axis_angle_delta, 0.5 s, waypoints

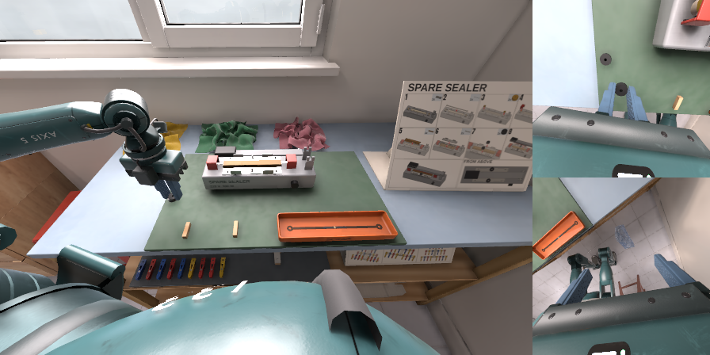R 337 -341 305, 0 1 -100, 0 -100 -1, 110. L 322 337 82, 1 0 -100, 17 -99 0, 21. Base. Head 18 45. Camera 107 25 438, 67 22 -71, 31 -95 0

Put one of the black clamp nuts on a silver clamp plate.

right position: 0.0 0.0 0.0
left position: 8.2 -8.9 3.3; rotation: -0.01 0.00 1.00 52.4; gripper: 0.0
base: 0.0 0.0 0.0
head: -0.1 -0.1
